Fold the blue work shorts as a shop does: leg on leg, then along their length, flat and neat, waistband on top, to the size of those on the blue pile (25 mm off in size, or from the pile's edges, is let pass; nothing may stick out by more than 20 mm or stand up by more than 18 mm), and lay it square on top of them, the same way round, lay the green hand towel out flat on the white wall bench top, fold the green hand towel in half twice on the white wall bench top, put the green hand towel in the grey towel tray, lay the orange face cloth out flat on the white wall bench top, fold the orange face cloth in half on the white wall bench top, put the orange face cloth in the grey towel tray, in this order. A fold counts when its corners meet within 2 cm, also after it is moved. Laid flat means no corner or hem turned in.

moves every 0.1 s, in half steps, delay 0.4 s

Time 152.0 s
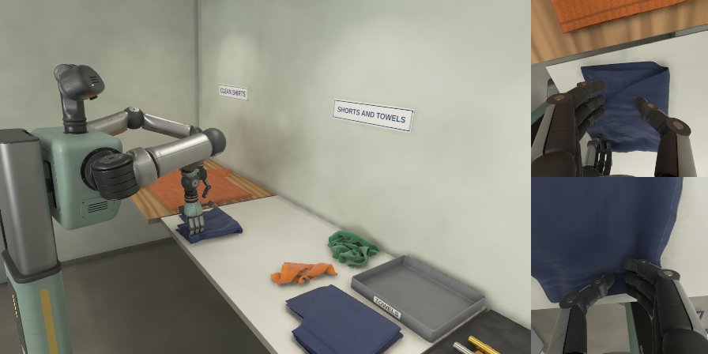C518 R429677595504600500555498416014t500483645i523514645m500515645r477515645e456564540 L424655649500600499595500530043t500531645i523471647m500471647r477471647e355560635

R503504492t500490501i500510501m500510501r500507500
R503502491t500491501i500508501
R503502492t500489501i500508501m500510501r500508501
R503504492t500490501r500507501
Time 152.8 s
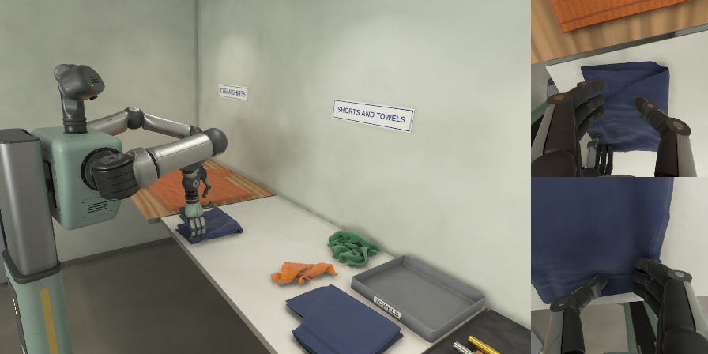C518 R430677593504600499555497416037t500473644i523529647m500528646r477527646e457564539 L424655649500600499595500530043t500531645i523471647m500471647r477471647e355560635

R502504494t500487501i500505500m500509500r500507500
R502502494i500504500m500508500
R502502494t500486501i500506500m500508500r500506500
R502504494t500494501i500503500m500504500r500503500
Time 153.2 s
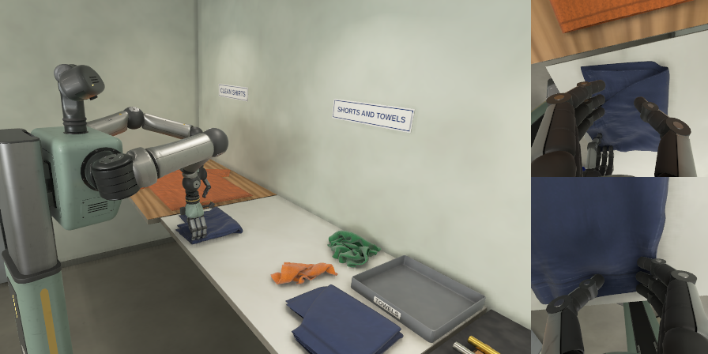C518 R430677592504600499554497416047t500468644i523534647m500532647r477533647e458564539 L424655649500600499595500530043t500531645i523471647m500471647r477471647e355560635

R502504494t500494501m500503500r500503500
R502502494t500500501i500499500m500499500r500499500
R502502494t500498500i500501500m500499500r500500501
R503504492
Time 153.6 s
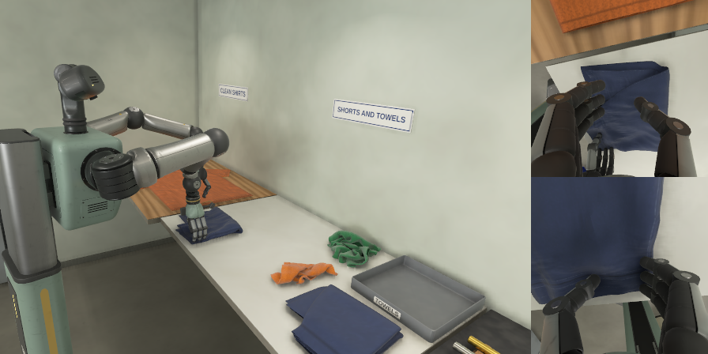C518 R431677591504600499555497416061t500461645i523538647m500539647r477538646e459564538 L424655649500600499595500530043t500531645i523471647m500471647r477471647e355560635

R503504492t500498500r500501500
Ri500502500
hold
hold
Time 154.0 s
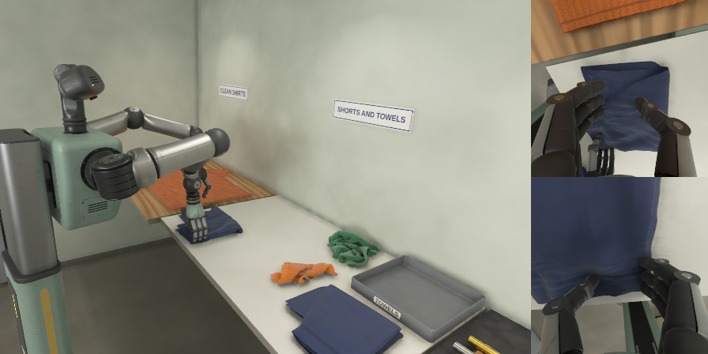C518 R432677590504600500555498416062t500460645i523538647m500539646r477539647e460563537 L424655649500600499595500530043t500531645i523471647m500471647r477471647e355560635

hold
hold
Rt500500501
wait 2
Ri500502500
hold
Rt500501500
Rm500501501
Ri500501501
hold
R501498498500500500500m500501500
R501496496
